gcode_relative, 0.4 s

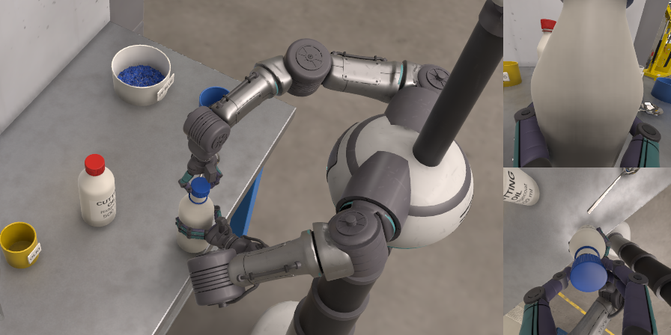R 330 112 205, 0 1 -100, -58 -81 -1, 28, tips 0 -19 95, 8 19 96, -8 21 96. L 341 107 92, 97 -25 -7, -25 -97 0, 55, tips 0 32 95, 8 -34 96, -8 -34 97. Camera 32 814 1335, 17 -57 -81, -89 -44 13

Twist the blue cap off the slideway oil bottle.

T1 G91 G1 X-3.2 Y-42.8 Z13.9 A3.2 B-6.4 C2.7 S13.7
T2 G91 G1 X-0.4 Y-0.8 Z2.3 A0.0 B0.0 C0.0 S40.3
